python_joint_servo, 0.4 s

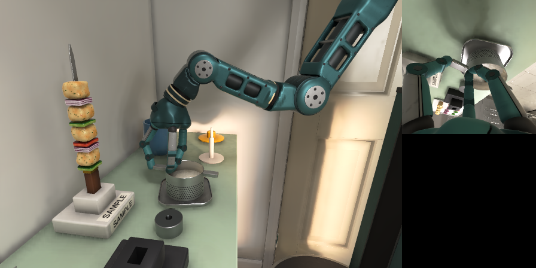R joints -21 23 89 -9 -72 -151, 547 191 65, 1 19 -98, -100 7 1, 22, tips 0 -46 152, 6 3 154, -6 3 154. Torso joints 710. Camera 381 635 294, 18 -93 -30, -98 -19 0
arm.servo_j([-0.368, 0.407, 1.550, -0.149, -1.261, -2.636])
arm.gripper.move(0.022)
arm.move_thumb(0.000, -0.046, 0.152)
arm.move_index(0.006, 0.003, 0.154)
arm.move_middle(-0.006, 0.003, 0.154)
torso.move(0.710)

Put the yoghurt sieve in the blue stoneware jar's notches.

arm.servo_j([-0.362, 0.423, 1.599, -0.159, -1.327, -2.628])
arm.gripper.move(0.032)
arm.move_thumb(0.000, -0.027, 0.148)
arm.move_index(-0.020, -0.012, 0.134)
arm.move_middle(0.020, -0.011, 0.134)
